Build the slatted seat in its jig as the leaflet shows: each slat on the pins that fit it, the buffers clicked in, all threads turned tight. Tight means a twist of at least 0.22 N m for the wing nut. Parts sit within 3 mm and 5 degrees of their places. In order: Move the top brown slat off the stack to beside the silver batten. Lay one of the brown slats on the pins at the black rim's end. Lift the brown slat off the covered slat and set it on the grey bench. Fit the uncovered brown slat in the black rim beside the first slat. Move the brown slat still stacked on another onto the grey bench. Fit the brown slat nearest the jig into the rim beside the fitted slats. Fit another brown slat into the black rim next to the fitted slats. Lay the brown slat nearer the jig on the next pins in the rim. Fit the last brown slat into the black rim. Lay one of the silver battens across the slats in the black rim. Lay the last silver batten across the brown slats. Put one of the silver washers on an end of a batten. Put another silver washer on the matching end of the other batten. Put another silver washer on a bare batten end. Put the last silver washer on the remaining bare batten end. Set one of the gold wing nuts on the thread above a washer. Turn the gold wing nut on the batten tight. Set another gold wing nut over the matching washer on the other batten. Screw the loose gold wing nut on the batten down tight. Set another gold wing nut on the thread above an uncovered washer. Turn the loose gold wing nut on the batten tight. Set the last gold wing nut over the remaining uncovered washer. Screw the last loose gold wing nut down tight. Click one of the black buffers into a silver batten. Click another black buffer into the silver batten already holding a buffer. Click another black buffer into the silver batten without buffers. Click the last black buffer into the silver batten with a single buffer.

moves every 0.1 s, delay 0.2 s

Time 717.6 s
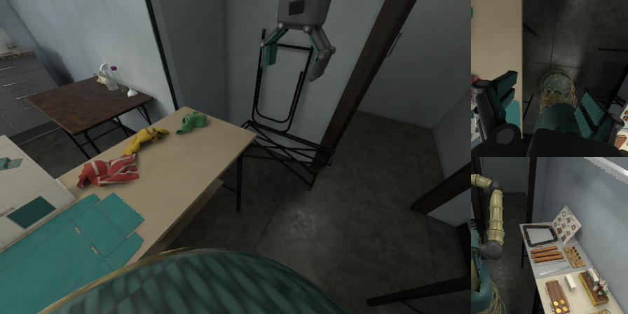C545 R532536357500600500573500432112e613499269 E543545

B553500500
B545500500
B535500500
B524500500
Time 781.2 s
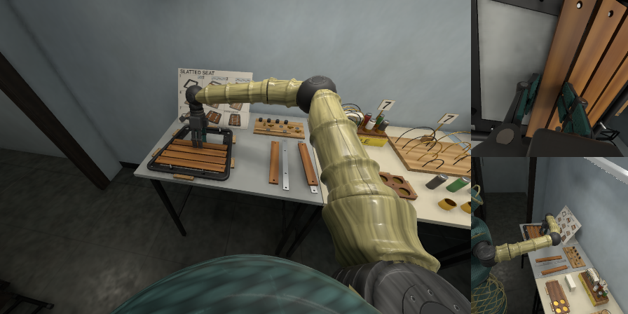C545 R454642418496598480482480404047e564562380 E482545

R500485500e501498500
R500476500e502492499
R513473496500495500500e513487497
R533477489502485500500
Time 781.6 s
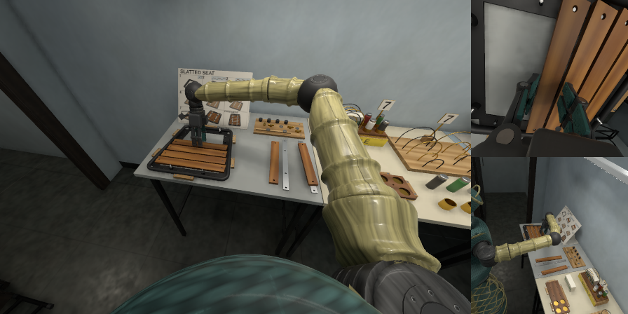C545 R455637418496598480483480404046e565561380 E482545

R551486485503475500500
R559493484504470500500
R560499482504467500500
R560500481504466500500
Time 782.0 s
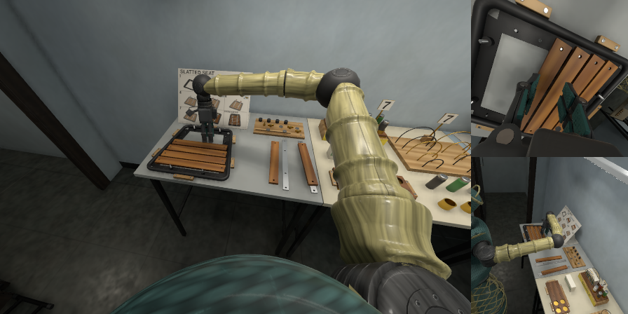C545 R470629414501599484509484402046e577556378 E482545

R561500481503466501500e558504479
R561500482503467502500e559506475
R561501482503467502500e559507471
R560500482502466502500e559509467
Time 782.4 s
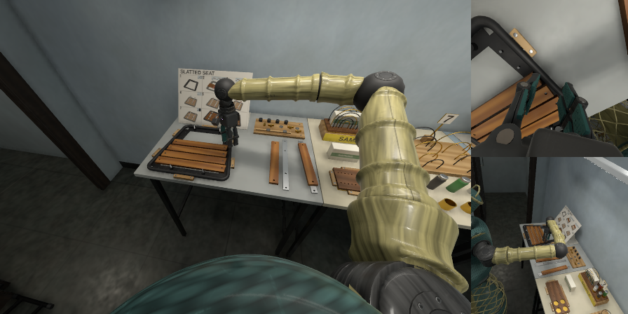C545 R497629406505600492556491418046e603555370 E482545

R560500481502466502500e560512462
R560501481502466503500
R557504483501471503500
R550509485500479502500
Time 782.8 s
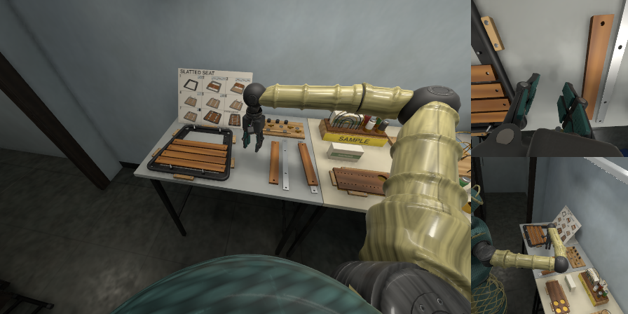C545 R523629398503600499589497455046e629559355 E482545

R539512488500487501500
R528512491
R517508494
R508504497
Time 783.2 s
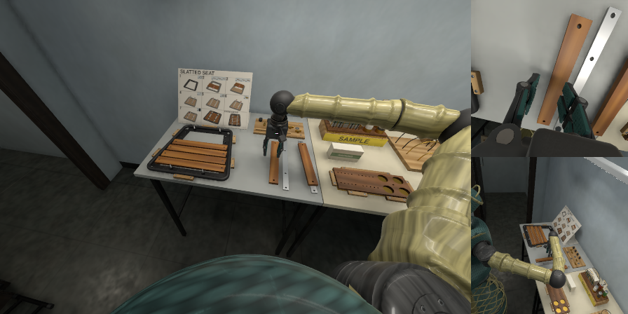C545 R542632393500600501598501481046e649565337 E482545

hold
hold
hold
R498499500
R498501500
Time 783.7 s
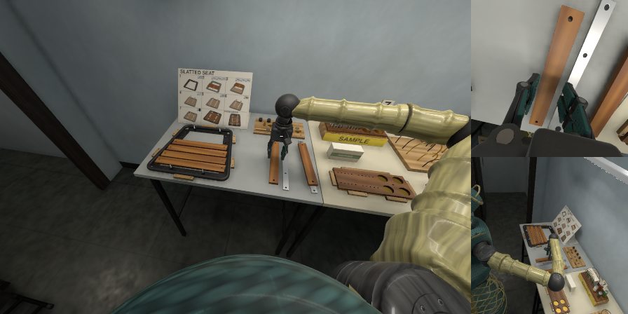C545 R547635391500600500598500482046e653566333 E482545

R499507500
R500514500
R500515500
R499514499
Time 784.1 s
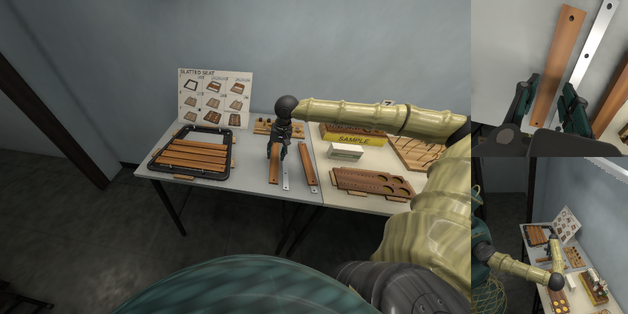C545 R547637391500600500598500481046e652567334 E482545

R499511499
R499509500
R499505500
hold
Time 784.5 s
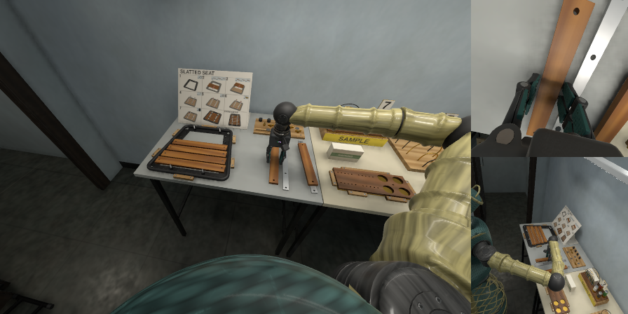C545 R546643391500600500598500481047e652568334 E482545

hold
R500500499500500500460
R500500500500500500460
R500500500500500500460
R499499500500500500490
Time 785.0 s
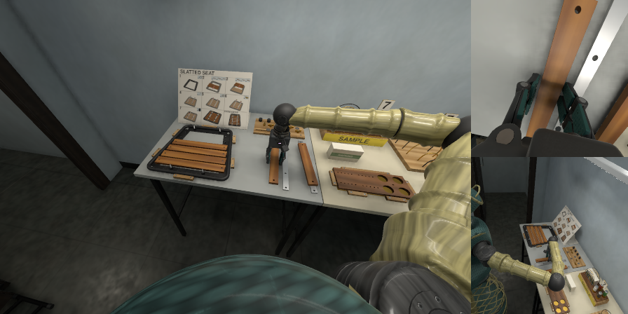C545 R546644391500600500598500481044e652568334 E482545

R499499499500500500490
R499499499500500500490
hold
hold
R500500500
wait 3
R499494500
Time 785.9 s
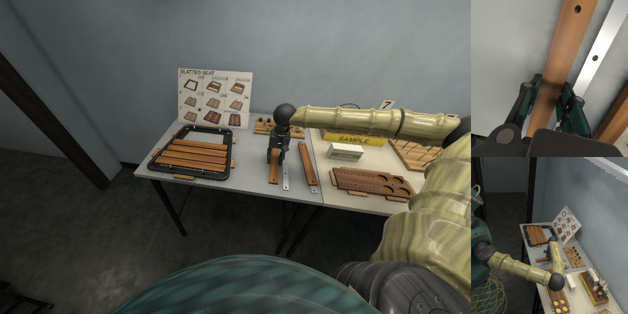C545 R546644391500600500598500481038e652568334 E482545

R499488500
R499478500
R497471501500501499500e499495501
R482469507500508498500
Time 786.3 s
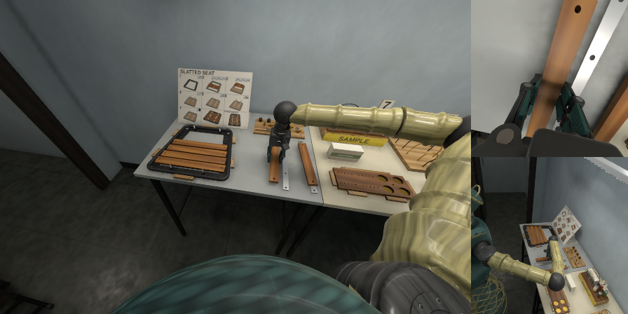C545 R546640391500600500598500481038e652568334 E482545

R464473515499517498500
R449484522498525497500
R443494524498531496500
R441499525498533496500e440490546
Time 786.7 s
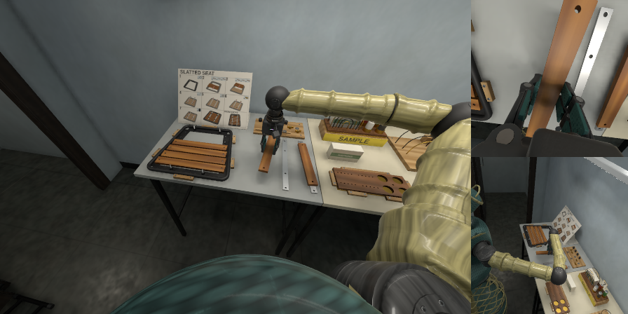C545 R536628396502600499593498464038e645563341 E482545

R440500526498534497500
R440500526498534497500
R439500525497533497500
R438500525497533498500
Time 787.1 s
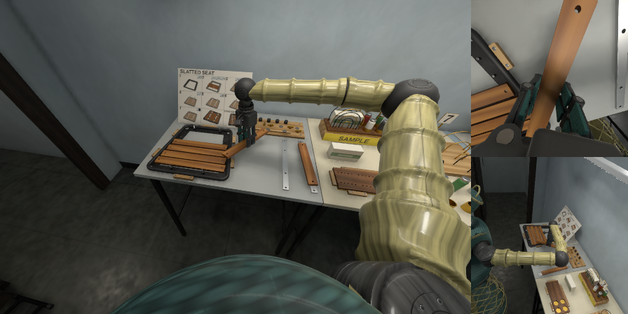C545 R510627407506600492564490424038e620557361 E482545

R439500526497534499500
R440500526497534500500e443503519
R441501525497533500500e445508516
R445506523498527500500
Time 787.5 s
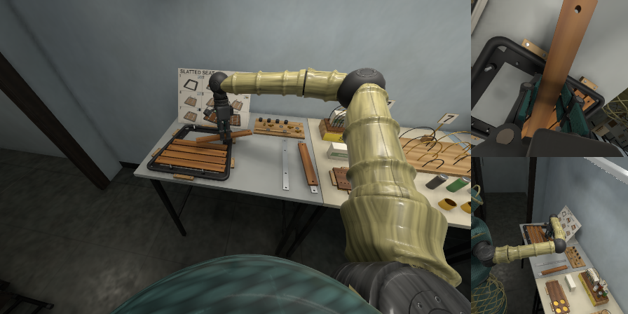C545 R483627418504599484518483403038e592555373 E482545

R452510521499519501500
R465512516500510501500
R477511511
R489507506
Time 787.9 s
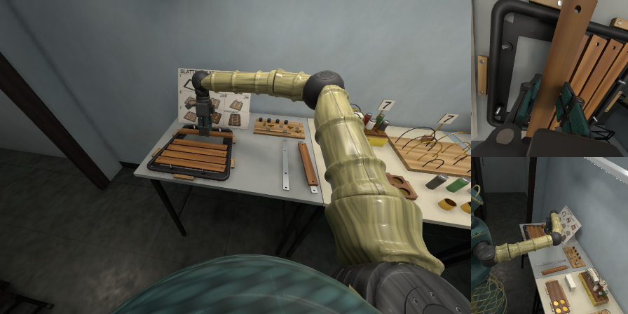C545 R461630427497598479483479404038e568558379 E482545

R497503502
R501500501500500501500
R501499500
R500501500
